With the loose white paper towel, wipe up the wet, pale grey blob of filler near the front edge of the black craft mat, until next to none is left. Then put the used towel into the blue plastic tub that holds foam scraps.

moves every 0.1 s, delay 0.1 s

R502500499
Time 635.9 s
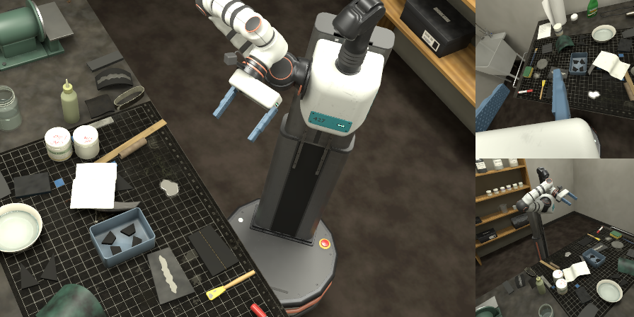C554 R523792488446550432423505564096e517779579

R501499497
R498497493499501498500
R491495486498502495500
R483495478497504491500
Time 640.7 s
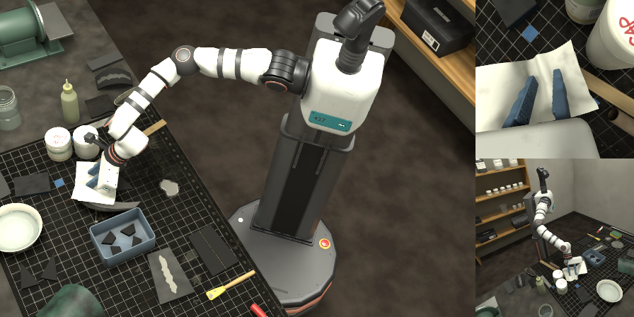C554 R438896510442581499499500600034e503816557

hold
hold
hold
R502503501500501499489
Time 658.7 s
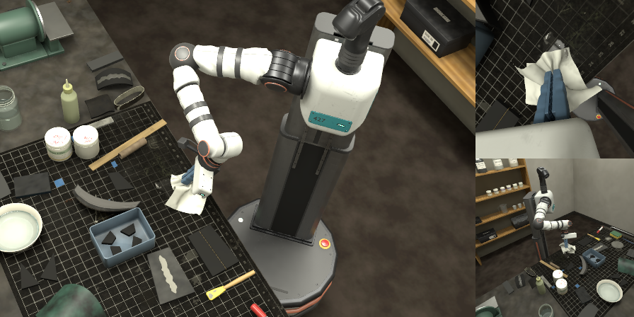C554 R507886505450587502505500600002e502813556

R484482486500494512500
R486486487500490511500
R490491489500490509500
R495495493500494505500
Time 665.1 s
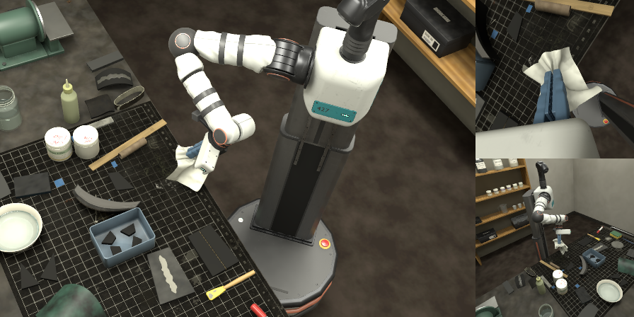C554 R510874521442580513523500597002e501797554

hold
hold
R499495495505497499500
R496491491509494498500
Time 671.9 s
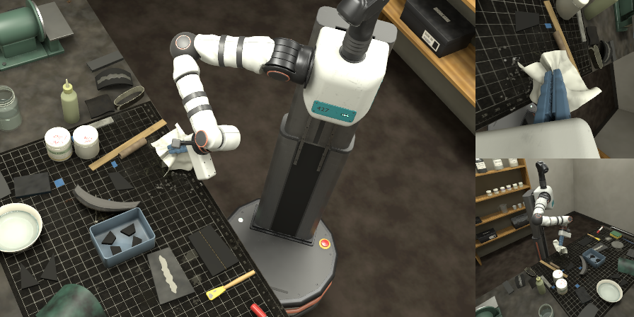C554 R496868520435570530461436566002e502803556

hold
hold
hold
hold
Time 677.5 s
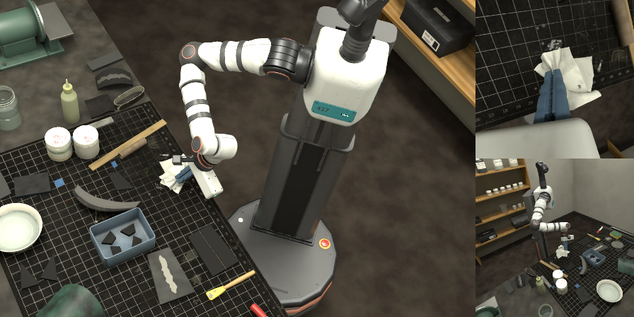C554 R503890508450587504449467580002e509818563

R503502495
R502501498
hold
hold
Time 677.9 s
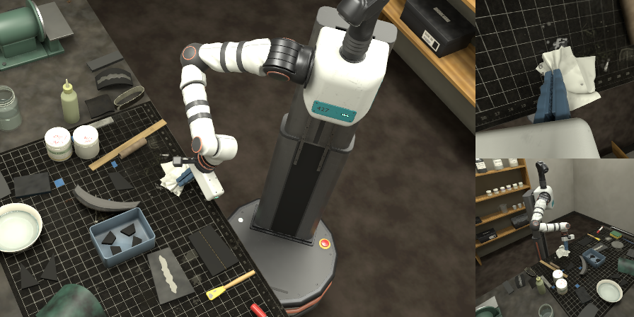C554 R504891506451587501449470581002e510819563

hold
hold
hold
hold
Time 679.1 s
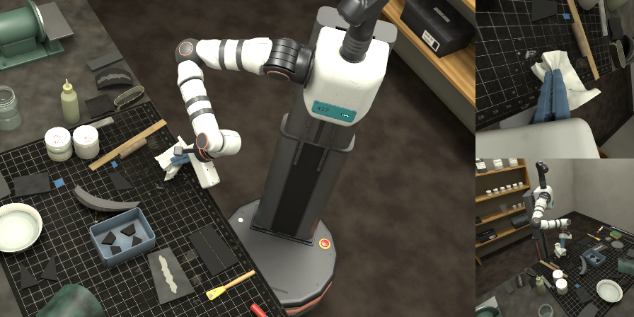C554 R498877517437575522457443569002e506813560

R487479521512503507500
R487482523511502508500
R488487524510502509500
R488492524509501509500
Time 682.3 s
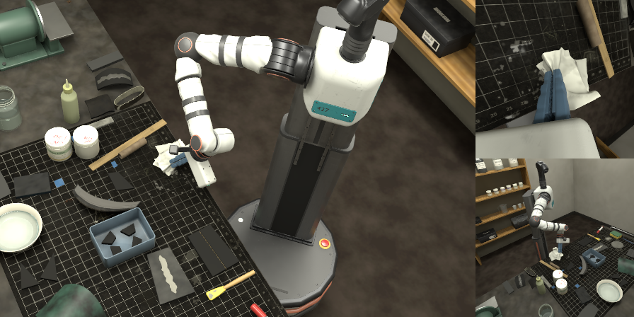C554 R498890522443581517455453576002e505808562

hold
hold
hold
R502501499499500500500
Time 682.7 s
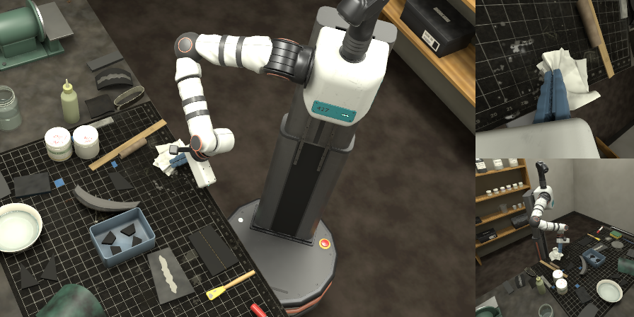C554 R498890522443581517455452576002e505808562

R504504495496499499500
R507507490492499497500
R507508486491499496500
R504508484491499497500
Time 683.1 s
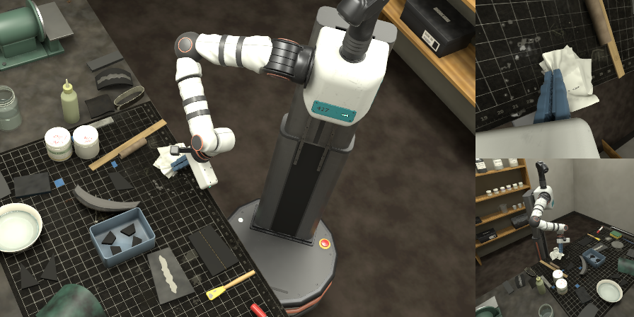C554 R500892519445583510453460579002e505808562

R499505482492499498500
R495502480494499498500
R493501480496500498500
R495500480497500499500
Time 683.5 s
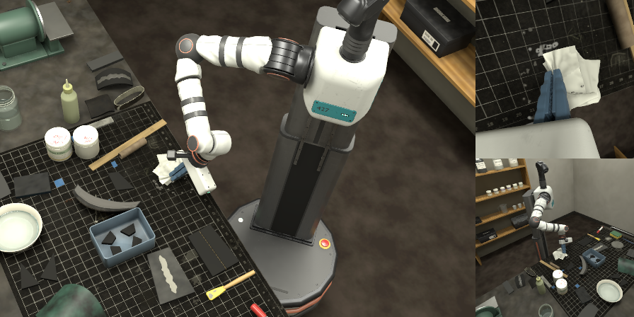C554 R498894512448585501451470582002e506810563

R502500481497499499500
R509500483
R515500487498500499500
R519500493498500498500
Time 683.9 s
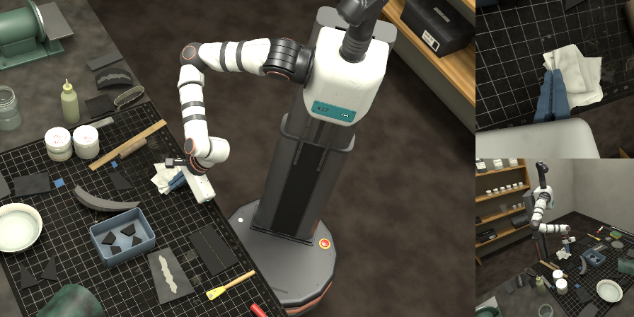C554 R499894504449586498451473583002e510819564

R521500498499499497500
R522500501499499497500
R522500502499499497500
R521500501499499497500
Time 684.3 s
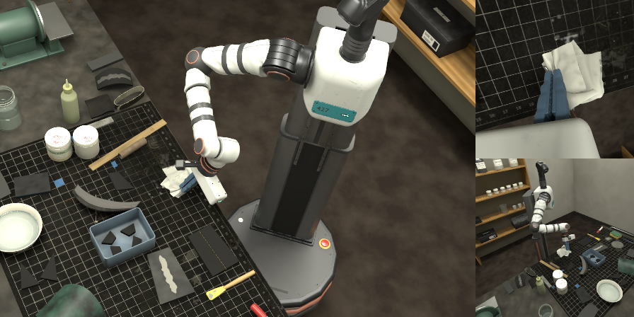C554 R508894503453588495449477583002e513824565

R519500495498499497500
R516499488498499497500
R513494483498499497500
R509488482497499499500
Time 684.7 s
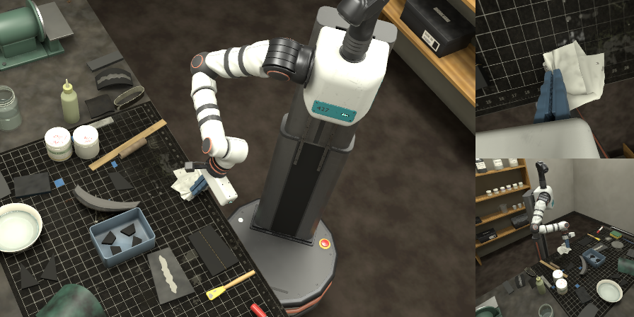C554 R516894500457590492447482582002e517830566

R504481484498500500500
R500474487500502501500
R496468488500502503500
R493465487499500504500
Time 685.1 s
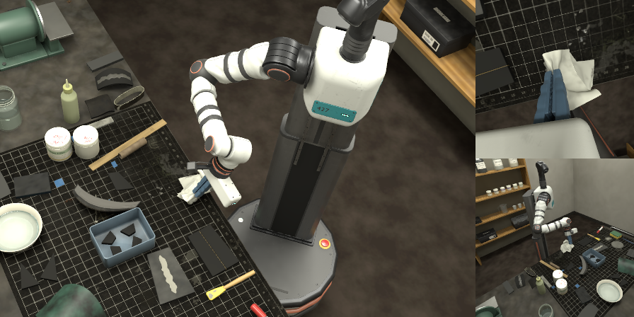C554 R516884493457590491447483583002e517832561

R489463485499499504500
R485461485499499505500
R480462483498499505500
R475466481498500505500
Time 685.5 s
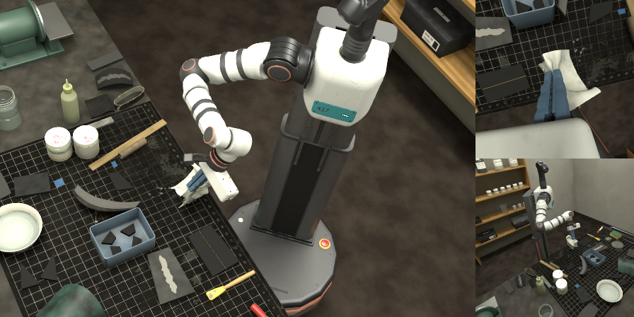C554 R510867487451587488447482583002e510825554

R469471478
R464476476499501503500
R462481475498501503500
R461486474498500503500
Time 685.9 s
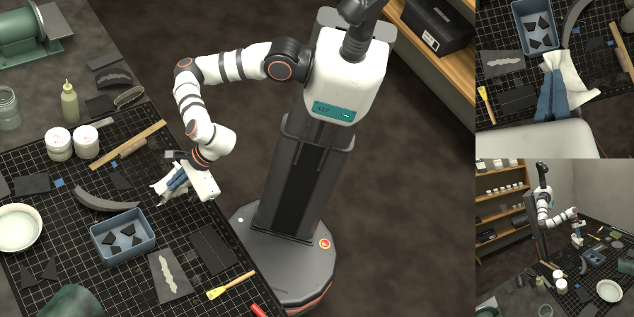C554 R495855478448584488449481584002e506819548

R460493474498499503500
R459498473497499503500
R459499473497499502500
R461499475498498502500
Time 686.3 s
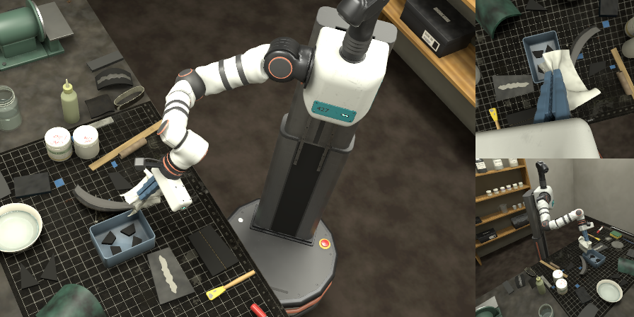C554 R477852467446583485449482584002e507822541

R468500480498498503500
R478500486
R489499493
hold
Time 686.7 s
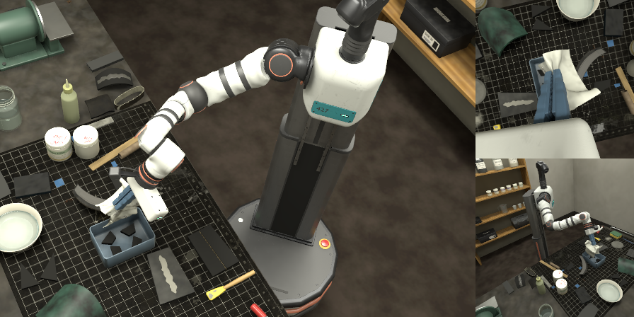C554 R464852459444581483448482584002e509824532

hold
hold
R501500500
hold
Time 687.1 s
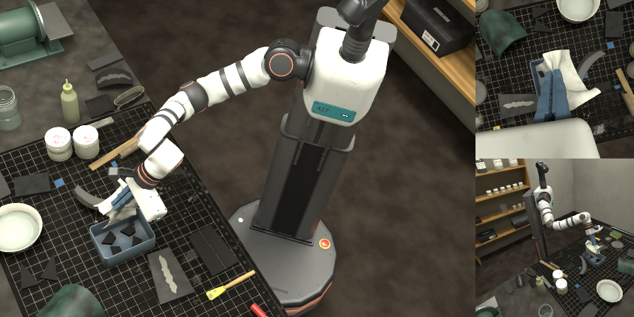C554 R464852459444581483448482584002e509824531

hold
hold
hold
hold
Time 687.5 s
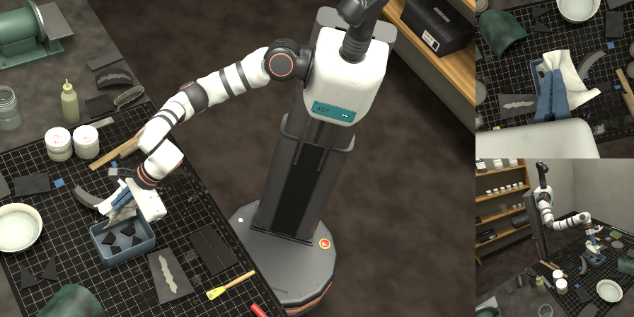C554 R463852459444581483448482584002e510824531

hold
hold
hold
hold
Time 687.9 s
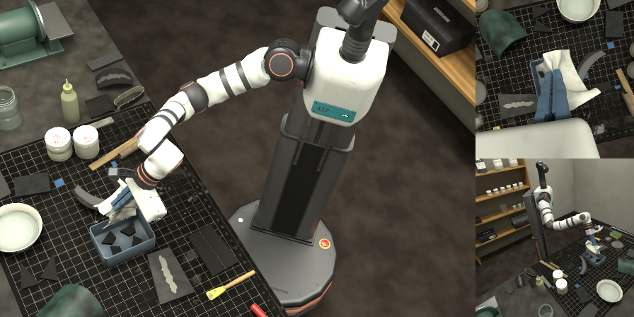C554 R463852459444581483448482584002e510824531

hold
hold
hold
hold
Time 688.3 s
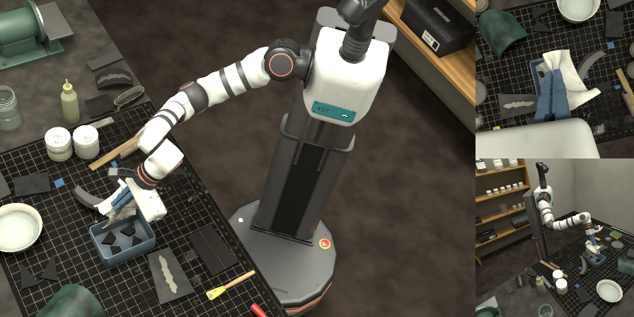C554 R464852459444581483448482584002e510824531

hold
hold
hold
hold
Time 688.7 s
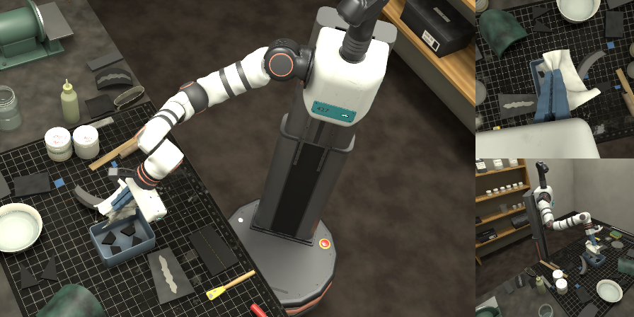C554 R463852459444581483448482584002e510824531

hold
hold
hold
hold
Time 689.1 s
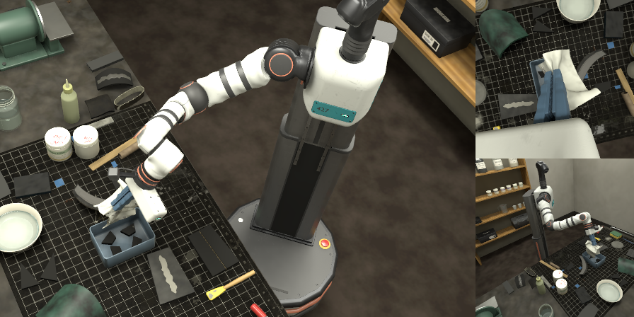C554 R463852459444581483448482584002e510824531

hold
hold
hold
hold
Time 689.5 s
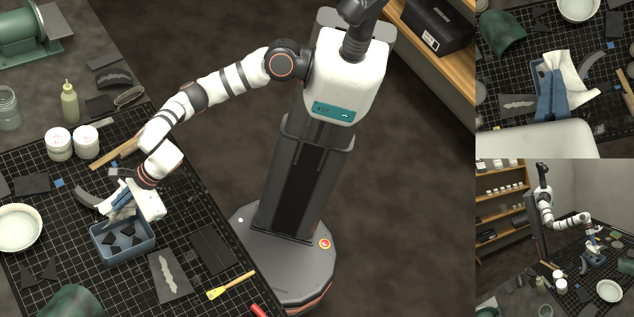C554 R463852459444581483448482584002e510824531

hold
hold
hold
hold
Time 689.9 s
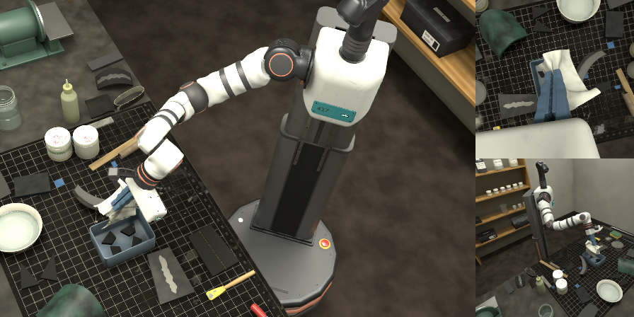C554 R463852459444581483448482584002e510824531

hold
hold
hold
hold
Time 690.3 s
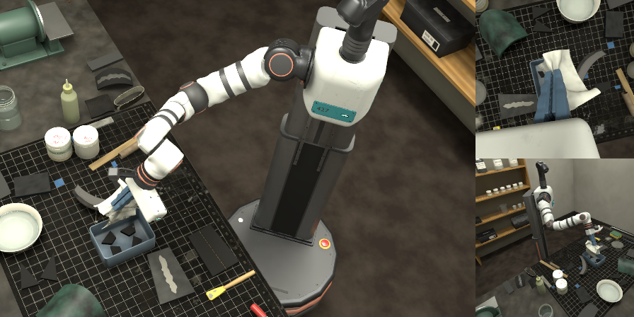C554 R463852459444581483448482584002e510824531

hold
hold
hold
R500509500498500499500
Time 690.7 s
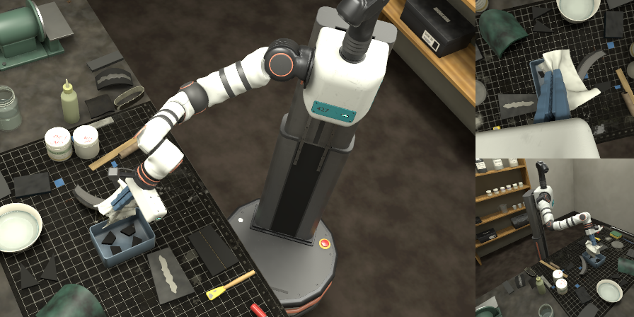C554 R463852459444581483448482584002e510824531

R499519499497501498500
R498526499497501497500
R499530498497501497500
R500530497497501497500
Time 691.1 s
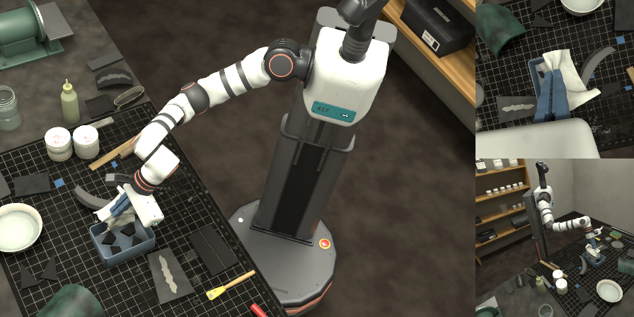C554 R462862458446582481449487585002e510826532

R502528495497500497500
R504525493497500497500
R505523492496500497500
R505522493497500498500
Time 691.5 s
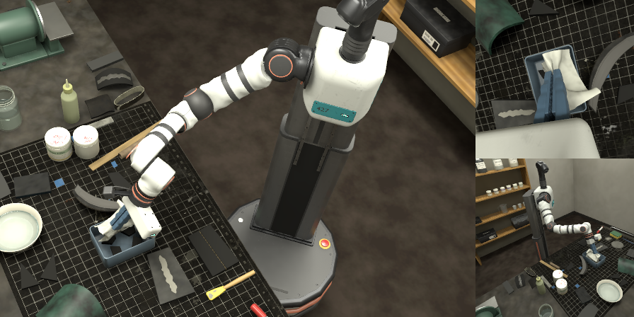C554 R463874456450584477449493586002e513830531

R504521495498500498500
R504519496498500498500
R503518498498500498500
R503517499498499498500
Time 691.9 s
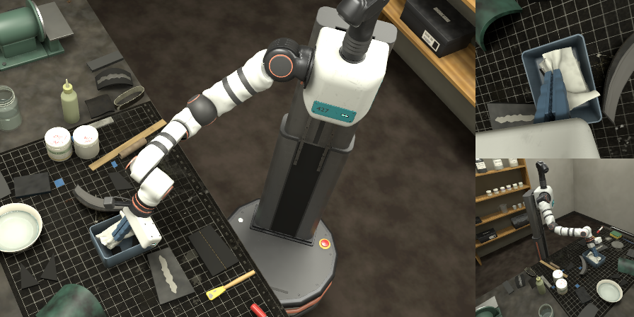C554 R464884453453585475449497586002e516833529

R502514499499499499522
R502508499499500499500
hold
hold
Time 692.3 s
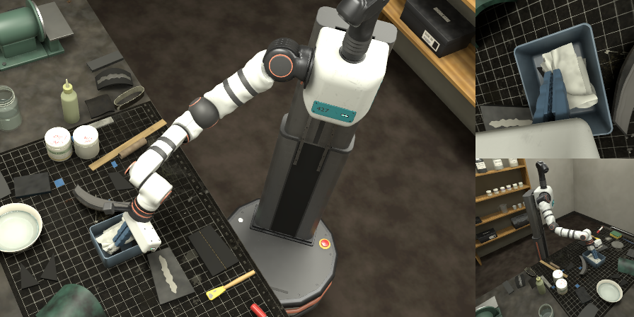C554 R464889453455585473449500586009e518834527

hold
hold
hold
hold
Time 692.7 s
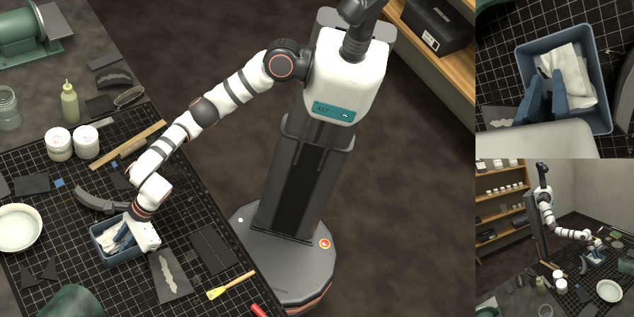C554 R464889453455585473449500586024e518834527

hold
R501499501
R501498502
hold
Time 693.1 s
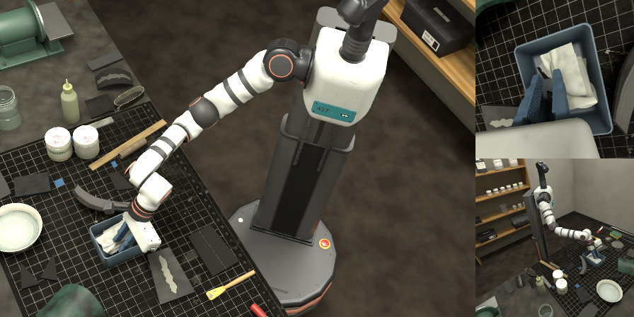C554 R464889453455585473449500586024e518834528

hold
hold
hold
hold
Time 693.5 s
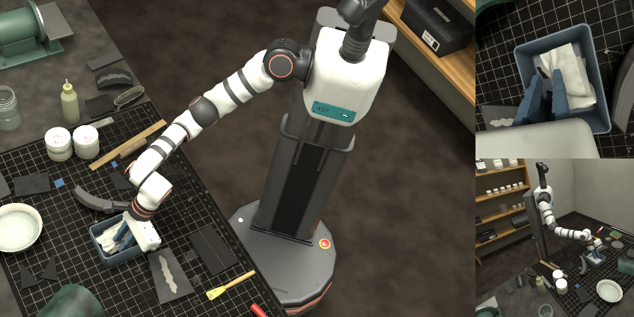C554 R464889453455585473449500586024e517834528

hold
R503490502500500501500
R506479503
R507471505499500502500
